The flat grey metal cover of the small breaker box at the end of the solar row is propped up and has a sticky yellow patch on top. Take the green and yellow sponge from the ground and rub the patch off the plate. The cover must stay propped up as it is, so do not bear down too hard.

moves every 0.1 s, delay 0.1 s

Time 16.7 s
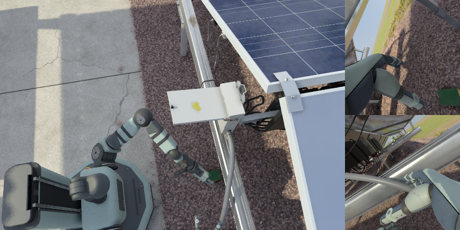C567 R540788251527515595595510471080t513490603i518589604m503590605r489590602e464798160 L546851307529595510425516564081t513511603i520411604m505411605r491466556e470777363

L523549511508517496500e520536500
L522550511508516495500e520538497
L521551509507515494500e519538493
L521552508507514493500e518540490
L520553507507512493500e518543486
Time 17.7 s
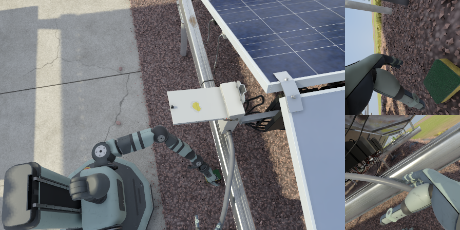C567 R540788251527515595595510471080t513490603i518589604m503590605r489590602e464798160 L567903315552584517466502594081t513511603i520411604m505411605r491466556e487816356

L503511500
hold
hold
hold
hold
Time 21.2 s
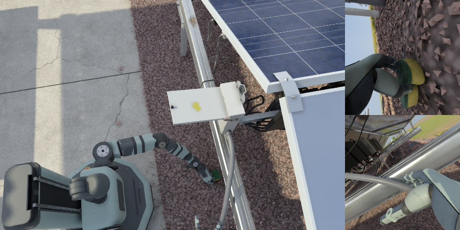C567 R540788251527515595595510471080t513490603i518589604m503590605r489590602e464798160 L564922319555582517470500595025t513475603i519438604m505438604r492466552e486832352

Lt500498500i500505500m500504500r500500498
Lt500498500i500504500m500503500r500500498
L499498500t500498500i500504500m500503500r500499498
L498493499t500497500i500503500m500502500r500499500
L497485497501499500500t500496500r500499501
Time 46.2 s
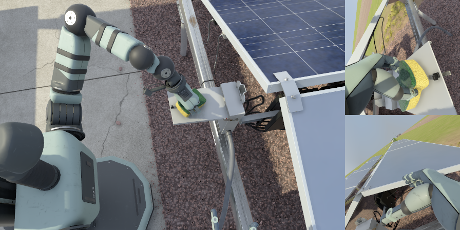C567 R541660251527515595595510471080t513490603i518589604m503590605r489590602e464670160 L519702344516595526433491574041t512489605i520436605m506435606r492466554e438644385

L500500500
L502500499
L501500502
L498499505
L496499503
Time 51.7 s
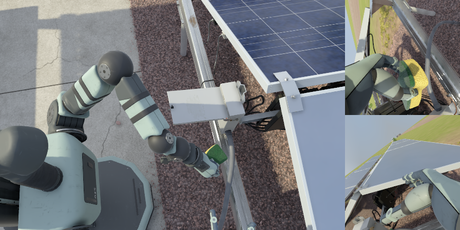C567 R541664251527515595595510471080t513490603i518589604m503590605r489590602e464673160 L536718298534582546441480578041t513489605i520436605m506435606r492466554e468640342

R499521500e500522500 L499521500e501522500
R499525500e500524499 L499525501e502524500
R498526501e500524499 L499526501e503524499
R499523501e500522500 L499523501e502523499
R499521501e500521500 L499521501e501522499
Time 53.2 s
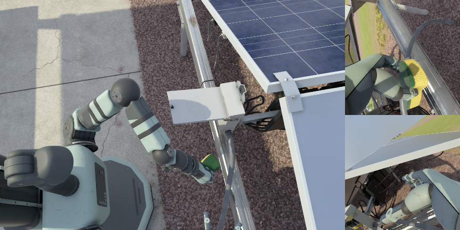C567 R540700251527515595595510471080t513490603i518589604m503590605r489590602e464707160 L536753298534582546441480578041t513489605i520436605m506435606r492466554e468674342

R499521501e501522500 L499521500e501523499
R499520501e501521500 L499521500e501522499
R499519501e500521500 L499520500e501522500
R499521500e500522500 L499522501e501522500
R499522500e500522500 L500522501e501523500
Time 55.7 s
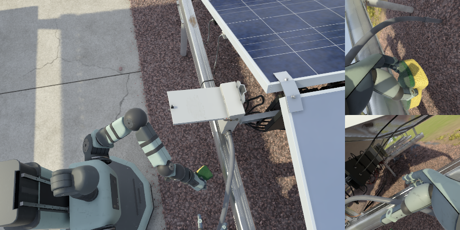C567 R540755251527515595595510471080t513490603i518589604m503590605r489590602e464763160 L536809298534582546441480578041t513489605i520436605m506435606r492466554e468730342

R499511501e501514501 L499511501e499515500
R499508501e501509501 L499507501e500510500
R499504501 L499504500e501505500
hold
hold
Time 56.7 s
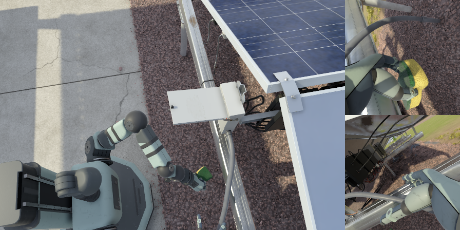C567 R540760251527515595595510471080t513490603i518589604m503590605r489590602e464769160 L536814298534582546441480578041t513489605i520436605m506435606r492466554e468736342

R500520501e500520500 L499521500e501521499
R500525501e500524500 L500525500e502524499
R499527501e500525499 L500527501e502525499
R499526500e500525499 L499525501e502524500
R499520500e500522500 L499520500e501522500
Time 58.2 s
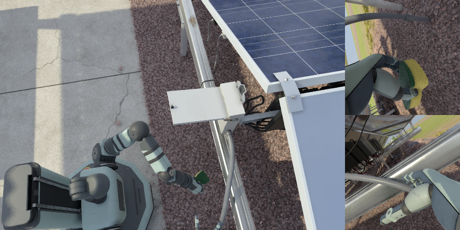C567 R540788251527515595595510471080t513490603i518589604m503590605r489590602e464798160 L536842298534582546441480578041t513489605i520436605m506435606r492466554e468765342

hold
L504510501499501500500
L510520502498502500500
L517533504498504500500
L521541505497505499500
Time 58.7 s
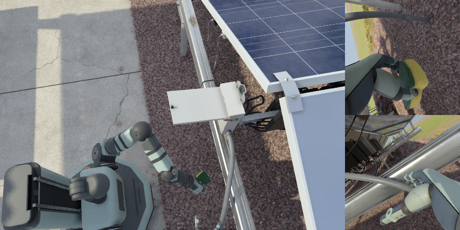C567 R540788251527515595595510471080t513490603i518589604m503590605r489590602e464798160 L539847298535583544442481580041t513489605i520436605m506435606r492466554e470767343

L523547506497505498500
L523546507497505498500
L521546507497505498500e520538509
L520547509497505497500
L519548511497506497500
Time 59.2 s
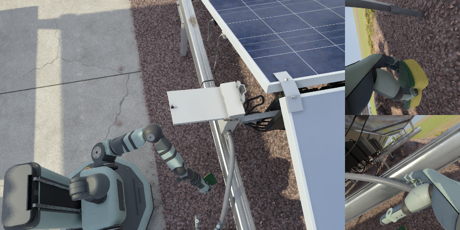C567 R540788251527515595595510471080t513490603i518589604m503590605r489590602e464798160 L551872301540584537449487585041t513489605i520436605m506435606r492466554e481783346

L518547511496507497500
L516547513496507497500
L515548515496507496500
L513548517496508496500e505548511
L510547519496508497500e502549511
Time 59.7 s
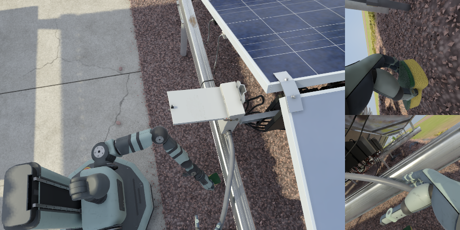C567 R540788251527515595595510471080t513490603i518589604m503590605r489590602e464798160 L560897307549583527460494591041t513489605i520436605m506435606r492466554e487804350

L507543522497507497500
L504539522497506497500
L504532519498504498500
L503527514
L503519506
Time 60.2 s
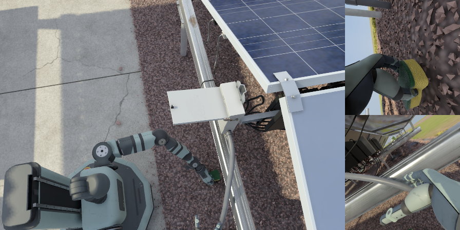C567 R540788251527515595595510471080t513490603i518589604m503590605r489590602e464798160 L563918317554582518470500595041t513489605i520436605m506435606r492466554e486826354

L501513503
L501505500
hold
L500500500
hold
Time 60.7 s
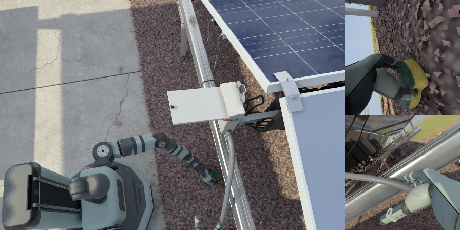C567 R540788251527515595595510471080t513490603i518589604m503590605r489590602e464798160 L564922318554582517470500595041t513489605i520436605m506435606r492466554e486832353

hold
hold
L500500500
L501500500
hold
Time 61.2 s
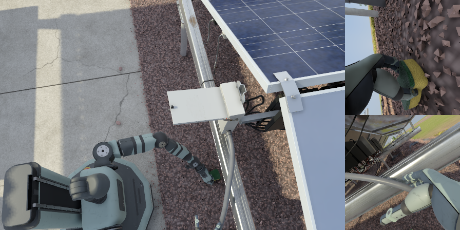C567 R540788251527515595595510471080t513490603i518589604m503590605r489590602e464798160 L564922318554582518470500595041t513489605i520436605m506435606r492466554e486832353

hold
hold
hold
Lt500493500i500503500
Lt500501501i500496502m500495501r500500501
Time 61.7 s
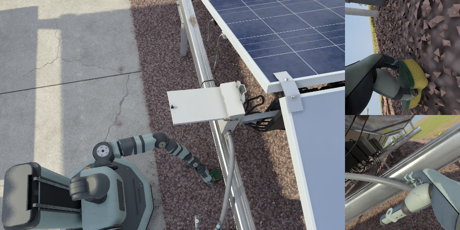C567 R540788251527515595595510471080t513490603i518589604m503590605r489590602e464798160 L564922318554582518470500595041t513489605i520436605m506435606r492466554e486832352

Lt500513500i500485501m500483500
Lt500519498i499478498m500477499r500500501
Lt500518497i499482497m499479498
L500500499i499488498m499488499
Lt500505499i500495499m500496499
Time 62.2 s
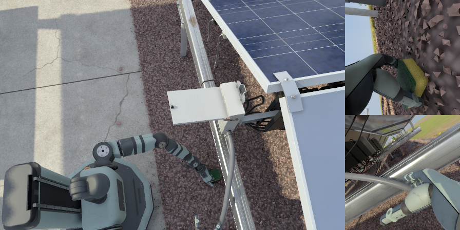C567 R540789251527515595595510471080t513490603i518589604m503590605r489590602e464798160 L564923319554582518470500595080t512506604i520415605m506414606r492466555e486832352

hold
Lt500499500m500501500
Li500501500
L499497500
L498491500
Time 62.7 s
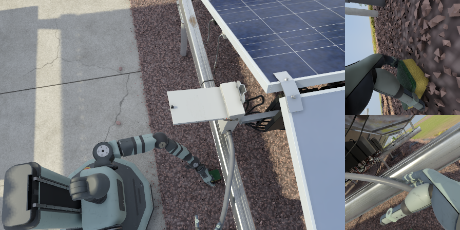C567 R540788251527515595595510471080t513490603i518589604m503590605r489590602e464798160 L564923318554582518470500595081t512512603i520410604m505410605r492466555e486832352

L497484498
L496473492
L495465485500498500500
L496459479502496501500e503464499
L496460477502494503500
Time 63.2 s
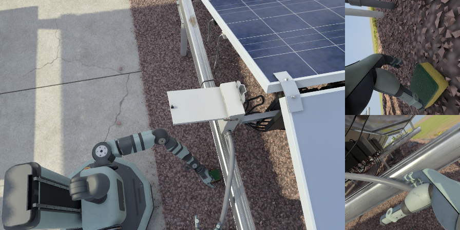C567 R540788251527515595595510471080t513490603i518589604m503590605r489590602e464798160 L562911314554582519468499595081t512511603i520411604m505410605r492466555e487822354

L495462480502494503500
R500500500 L493468486502494502500
L493474491502496501500
L495482495502497501500
L497491497
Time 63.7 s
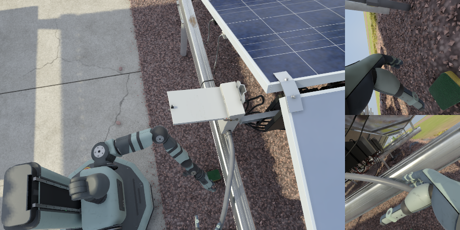C567 R540788251527515595595510471080t513490603i518589604m503590605r489590602e464797160 L559895307549583527459495591081t512511603i520411604m505410605r492466555e487805351

L499496499
hold
hold
hold
hold
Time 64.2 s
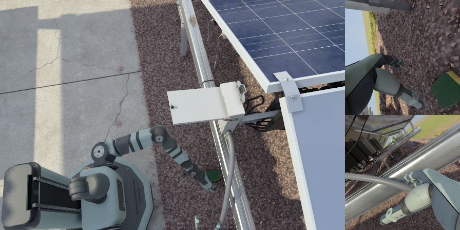C567 R540788251527515595595510471080t513490603i518589604m503590605r489590602e464797160 L559893306548583528458494591081t512511603i520411604m505410605r492466555e487803351

hold
hold
hold
hold
hold
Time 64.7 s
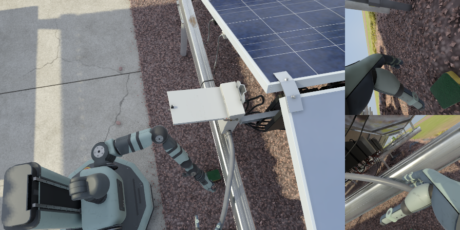C567 R540788251527515595595510471080t513490603i518589604m503590605r489590602e464797160 L559893306548583528458494591081t512511603i520411604m505410605r492466555e487803351

hold
hold
hold
hold
hold
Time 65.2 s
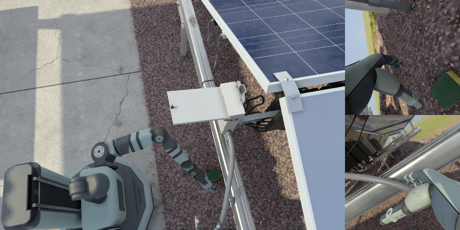C567 R540788251527515595595510471080t513490603i518589604m503590605r489590602e464797160 L559893306548583528458494591081t512511603i520411604m505410605r492466555e487803351

done
